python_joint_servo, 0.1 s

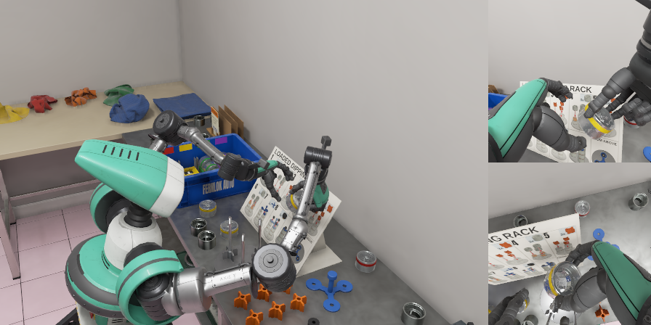R joints 122 29 -72 70 100 -101 94, 590 -65 279, -27 66 -70, 65 -41 -64, 60, tips 14 9 125, 24 84 125, 6 85 125, -10 43 56, -22 42 51. L joints 149 21 -99 107 69 -91 126, 549 -17 303, 52 -22 -82, -75 -58 -32, 74, tips 15 -3 125, 23 -91 126, 6 -92 125, -10 -40 66, -22 -39 59. Torso joints 144. Base. Camera -87 -1046 1059, 38 79 -49, 90 -43 1
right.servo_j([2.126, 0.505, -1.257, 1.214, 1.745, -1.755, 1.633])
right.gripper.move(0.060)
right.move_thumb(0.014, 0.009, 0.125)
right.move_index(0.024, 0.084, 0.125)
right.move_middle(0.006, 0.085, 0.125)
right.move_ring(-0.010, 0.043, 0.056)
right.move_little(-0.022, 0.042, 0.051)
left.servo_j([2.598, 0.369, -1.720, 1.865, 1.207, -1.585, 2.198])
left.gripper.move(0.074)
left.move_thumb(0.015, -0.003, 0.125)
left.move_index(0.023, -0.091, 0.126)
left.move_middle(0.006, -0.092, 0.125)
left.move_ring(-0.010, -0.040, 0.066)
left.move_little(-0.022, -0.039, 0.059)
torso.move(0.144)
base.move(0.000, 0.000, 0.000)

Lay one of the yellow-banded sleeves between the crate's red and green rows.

right.servo_j([2.130, 0.503, -1.256, 1.212, 1.747, -1.758, 1.634])
right.gripper.move(0.045)
right.move_thumb(0.015, 0.029, 0.123)
right.move_index(0.023, 0.074, 0.124)
right.move_middle(0.006, 0.074, 0.123)
right.move_ring(-0.010, 0.042, 0.056)
right.move_little(-0.021, 0.042, 0.051)
left.servo_j([2.593, 0.260, -1.712, 1.792, 1.203, -1.616, 2.268])
left.move_thumb(0.015, -0.003, 0.124)
left.move_little(-0.021, -0.039, 0.059)
